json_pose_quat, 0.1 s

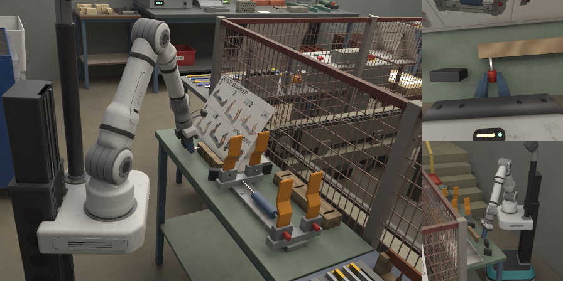R 324 422 852, 25 11 -96, 40 -92 0, 16. Base. Camera 236 -1028 1657, 10 88 -46, 99 -7 9
{"arm": {"position": [0.324, 0.422, 0.852], "rotation": [0.030, -0.970, -0.202, -0.133], "gripper": 0.016}, "base": [0.000, 0.000, 0.000]}

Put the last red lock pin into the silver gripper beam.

{"arm": {"position": [0.308, 0.410, 0.853], "rotation": [0.030, -0.971, -0.197, -0.132], "gripper": 0.000}}
